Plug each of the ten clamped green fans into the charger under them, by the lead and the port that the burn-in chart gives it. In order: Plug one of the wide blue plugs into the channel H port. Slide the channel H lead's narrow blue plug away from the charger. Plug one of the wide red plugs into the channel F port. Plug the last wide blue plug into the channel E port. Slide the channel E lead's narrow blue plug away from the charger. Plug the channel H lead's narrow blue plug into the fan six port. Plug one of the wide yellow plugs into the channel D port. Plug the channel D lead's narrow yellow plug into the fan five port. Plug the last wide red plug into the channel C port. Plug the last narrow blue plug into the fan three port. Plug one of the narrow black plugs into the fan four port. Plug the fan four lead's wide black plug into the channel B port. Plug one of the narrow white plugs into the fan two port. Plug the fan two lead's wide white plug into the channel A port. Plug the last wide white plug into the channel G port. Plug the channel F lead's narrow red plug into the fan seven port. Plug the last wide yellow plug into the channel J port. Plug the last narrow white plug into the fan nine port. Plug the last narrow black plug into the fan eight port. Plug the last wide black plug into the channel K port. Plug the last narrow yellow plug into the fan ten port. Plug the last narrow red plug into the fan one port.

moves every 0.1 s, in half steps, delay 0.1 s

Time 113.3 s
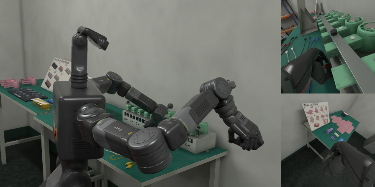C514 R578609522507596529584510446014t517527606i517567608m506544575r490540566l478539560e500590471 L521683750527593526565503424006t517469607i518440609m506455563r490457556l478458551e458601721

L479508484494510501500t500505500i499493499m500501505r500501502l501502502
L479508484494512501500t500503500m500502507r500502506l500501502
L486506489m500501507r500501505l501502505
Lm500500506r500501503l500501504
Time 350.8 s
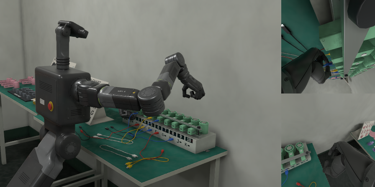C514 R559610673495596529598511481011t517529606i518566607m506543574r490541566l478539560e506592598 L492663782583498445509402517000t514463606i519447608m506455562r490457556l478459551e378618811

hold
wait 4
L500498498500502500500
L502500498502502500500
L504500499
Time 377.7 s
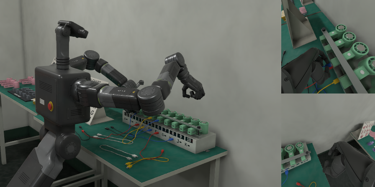C514 R559610673495596529598511481011t517529606i518566607m506543574r490541566l478539560e506591597 L493664787548588503553475419000t511465606i519445609m507455563r490457556l478459551e421582795

Lt507476483i504522484
Li504522484
L504498503500498498500
L505496505500496498500
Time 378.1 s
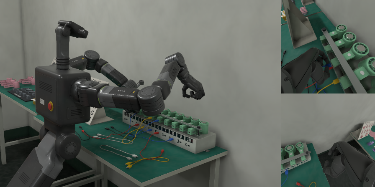C514 R559610673495596529598511481011t517529606i518566607m506543574r490541566l478539560e506591597 L493664787548588504553475419000t510464607i519445609m507455563r490457556l478459551e421582795

L507496505500494500500t508478484i504521485m500500499
L505496505500494500500t510478485i504519487
L505498505500494500500
L505498505500492500500t513476483i504520486
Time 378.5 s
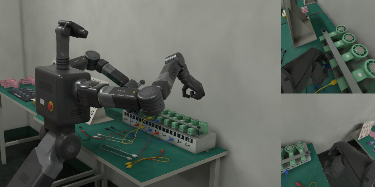C514 R559610673495596529598511481011t517529606i518566607m506543574r490541566l478539560e506591597 L494664788548588506556475421000t505464606i519448608m507455562r490457556l478459551e422583795

L506498503500488500500
L506498503500486500500t515475482i505521485
L505498505500502500500
L503498507498518500500
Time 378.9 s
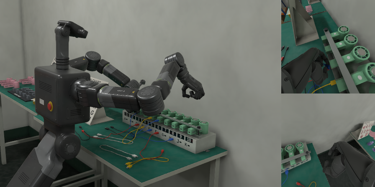C514 R559610673495596529598510481011t517529606i518566607m506543574r490541566l478539560e506591597 L494664788547588509562475426000t504463606i519449608m507455562r490457556l478459551e424584793

L503500507500520498500
L503500507500512498500
Lt516474481i504519486
hold
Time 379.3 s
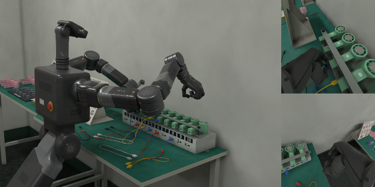C514 R559610673495596529598511481011t517529606i518566607m506543574r490541566l478539560e506591597 L494664788548588504554474420000t504464606i519449608m507455562r490457556l478459551e422583795

hold
hold
L500498502t509485492i502510494
L496498499t500501500i500501500
L494498499i500499500
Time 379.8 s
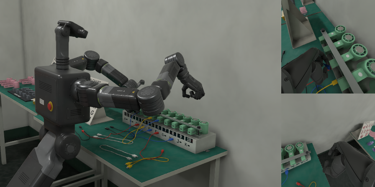C514 R559610673495596529598511481011t517529606i518566607m506543574r490541566l478539560e506591597 L494664788548588504554474420000t504464607i519449609m507455562r490457556l478459551e421583795

L494500497502500502500t501502500i500498500
L488502489508498512500t501502499i500497500
L481506480518496524500t501503499i500497500e539510467
L477506473522494531500t505507500i499491500m500501504r500502504l501501503e549522459
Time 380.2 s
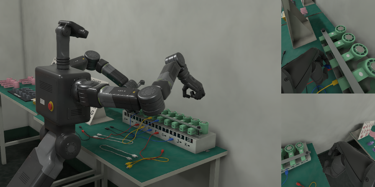C514 R559610674495596529598511481011t517529606i518566607m506543574r490541566l478539560e506591597 L493664787546589506555477419000t504466606i519448609m507455562r490457556l478459551e423583794

L479506473522494531500t508509501i498488499m500501506r500501503e547526458
L485504485514496521500t510505501m499499507r500502507l501502506
Lt508500500m499500506r500501504
Lt505498500m500500506l500500503
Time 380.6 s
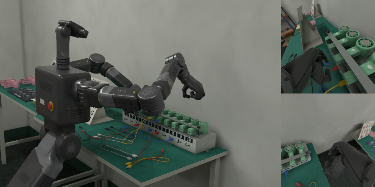C514 R559610673495596529598511481011t517529606i518566607m506543574r490541566l478539560e506591597 L489666783528594520559499420013t511474607i518436608m507456568r490459560l478460554e430586787

L496498499t503498500m500501504r500500502l500500502
Lm500500502r500500502
Lm500500501
Lm500500501r500500502l501500501
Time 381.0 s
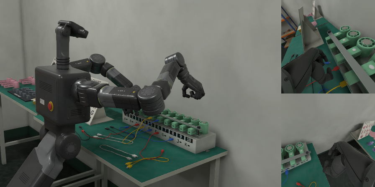C514 R559610674495596529598511481011t517529606i518566607m506543574r490541566l478539560e506591597 L489666783527594520560500420011t517472607i517434608m506456573r490459564l478461558e431586787

Ll501500501
hold
Lr500500501
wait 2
L494492499
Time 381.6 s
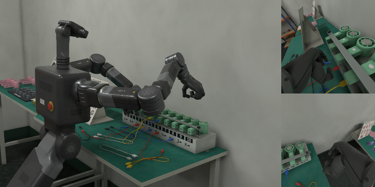C514 R559610673495596529598511481011t517529606i518566607m506543574r490541566l478539560e506591597 L489666783527594520560500420011t517471607i517434608m506457574r490459566l479461559e431586787

L489486496
L480474490502500498500
L471468482
L467468479
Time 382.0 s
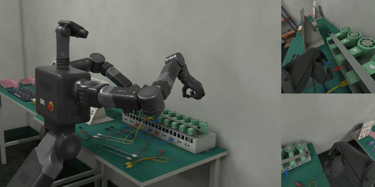C514 R559610673495596529598511481011t517529606i518566607m506543574r490541566l478539560e506591597 L487664782527594520560500420011t517471607i517434608m506457574r490459566l479461559e430585788

L471474482500498500500
L482486490
hold
hold
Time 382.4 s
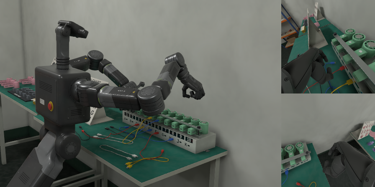C514 R559610673495596529598511481011t517529606i518566607m506543574r490541566l478539560e506591597 L482659779528594521560500420011t517471607i517434608m506457574r490459566l479461559e428581789

hold
hold
L487514514502512498500
L478532528503524496500
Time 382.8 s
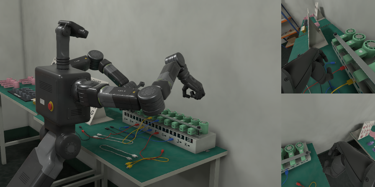C514 R559610673495596529598511481011t517529606i518566607m506543574r490541566l478539560e506591597 L482659779528594521560500420011t517471607i517434608m506457574r490459566l479461559e428581789

L466554548503538494500
L461566555502546492500
L459574553502544492500
L465570542501536494500e446546545
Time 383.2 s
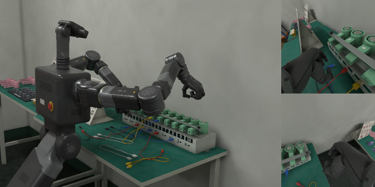C514 R559610673495596529598511481011t517529606i518566607m506543574r490541566l478539560e506591597 L478668786534592516541500409011t517471607i517434608m506457574r490459566l479461559e420583796

L479556524501522496500e466550528
L490540510500510498500e485538513
L498520502
hold
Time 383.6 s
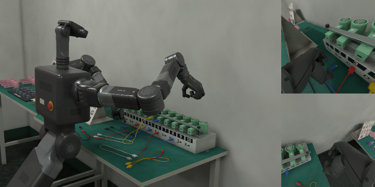C514 R559610674495596529598511481011t517529606i518566607m506543574r490541566l478539560e506590597 L473680792539591510525500403011t517471607i517434608m506457574r490459566l479461559e413591802

hold
hold
hold
hold
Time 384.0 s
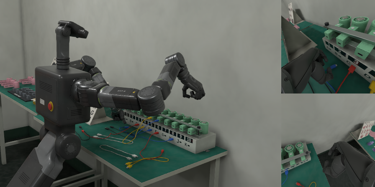C514 R559610673495596529598511481011t517529606i518566607m506543574r490541566l478539560e506591597 L474681792539591510525500403011t517471607i517434608m506457574r490459566l479461559e413592802

L498498502
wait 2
L500510500500498500500
L504522501500496500500
L506536501500492500500
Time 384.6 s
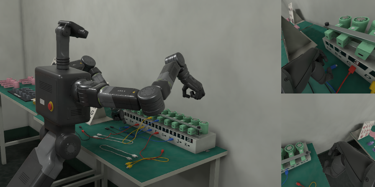C514 R559610673495596529598511481011t517529606i518566607m506543574r490541566l478539560e506591597 L474682792539591510526500403011t517471607i517434608m506457574r490459566l479461559e414593802

L507540504500490498500
L506538501
L504528501500496500500
L500518500
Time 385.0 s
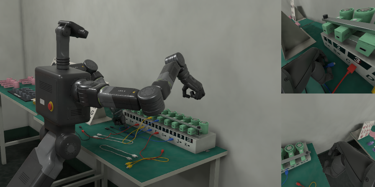C514 R559610673495596529598511481011t517529606i518566607m506543574r490541566l478539560e506591597 L475689792539591512530500405011t517471607i517434608m506457574r490459566l479461559e417598800

L496512499
hold
L496504501500500500500
hold
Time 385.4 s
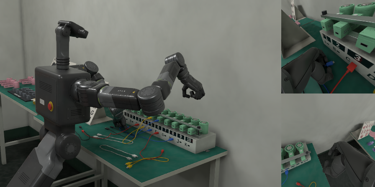C514 R559610673495596529598511481011t517529606i518566607m506543574r490541566l478539560e506591597 L476691792539591513531500405010t518471606i517435608m506457574r490459566l479461559e417600800

hold
Lt500496500i501505500
hold
hold
Lt499497500i500505500
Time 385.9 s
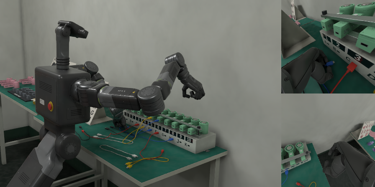C514 R559610673495596529598511481011t517529606i518566607m506543574r490541566l478539560e506591597 L476691792539591513531500405006t518468606i518438607m506457574r490459566l479461559e417600800

hold
Li500504500
Lt499502500i500501500
Lt500499499i501502499m500500499r500500499l500500499
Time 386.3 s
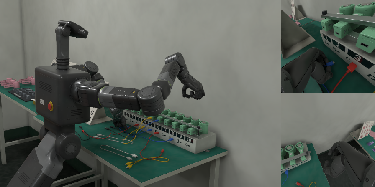C514 R559610673495596529598511481011t517529606i518566607m506543574r490541566l478539560e506591597 L476691792539591513531500405003t518467606i518442608m506457574r490459566l479461559e417600800

Lt500496498i501504498m500500497r500500497l500500497
Lt500493497i501506497
L498502500t500494498m500500497r500500497
Li501506498m500500497r500500497l501499498
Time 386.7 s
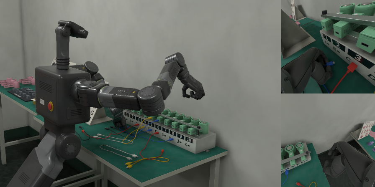C514 R559610673495596529598511481011t517529606i518566607m506543574r490541566l478539560e506591597 L476691792539591513531500405001t518466605i519443607m506457571r490460563l479461557e417600800

Lm500500497l501499498
Lm500500497r500500497l501499498
Lm500500497l500500498
Lm500500497r500499497l500500498
L498498500
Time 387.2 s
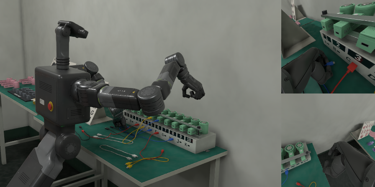C514 R559610673495596529598511481011t517529606i518566607m506543574r490541566l478539560e506591597 L475691792539591513531500405001t518466605i519443607m506456567r490460560l479460554e417600799

L498494500m500500497r500499498l500499498
L498484500
L498474500t500497499i500504498m500499498r500499498
L498462500t500499500i500503499m500499500
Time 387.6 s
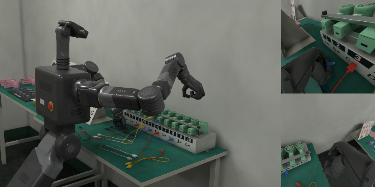C514 R559610673495596529598511481011t517529606i518566607m506543574r490541566l478539560e506591597 L476690792539591513531500405001t518466606i519443608m506456564r490459557l478459552e417599800

L498456500m500499501r500499500
L498456502t500498499m500500502r500500501l500500501
L498466502m500500502r500500502
L498478502
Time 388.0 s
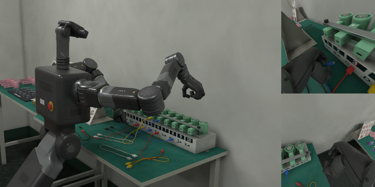C514 R559610673495596529598511481011t517529606i518566607m506543574r490541566l478539560e506591597 L475683792539591513531500405002t518466606i519443608m506455564r490458557l478459552e416595801

hold
hold
hold
L500478498500498498500
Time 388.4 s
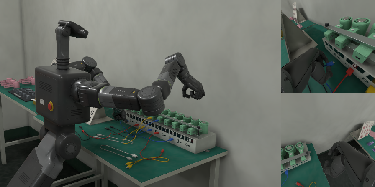C514 R559610673495596529598511481011t517529606i518566607m506543574r490541566l478539560e506591597 L475680792539591513531500405002t518466606i519442608m506455565r490458558l478459553e415593801

L504456493503494496500
L517434475506480491500
L531430455511466488500
L543438447513458486500l501500501
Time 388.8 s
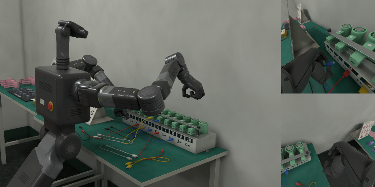C514 R559610674495596529598511481011t517529606i518566607m506543574r490541566l478539560e506591597 L478672789541589518539501408002t518466606i519442608m506455565r490458558l478459553e416590800

L546454454513460486500t500497498i501504497l501500500
L540478475510472490500t500496498i501505497m500500499r500499499
L532496494505484493500t500497498i501504498m500500498l500500499
L519506508503492496500t500498499i500503499m500500499
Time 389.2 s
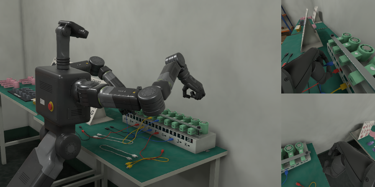C514 R559610673495596529598511481011t517529606i518566607m506543574r490541566l478539560e506591597 L487664783541584535559504419002t518466606i519443607m506455565r490457558l479459553e429591790

L513508509m500500501
Lr500501501l500500501
L502500502500502500500
hold
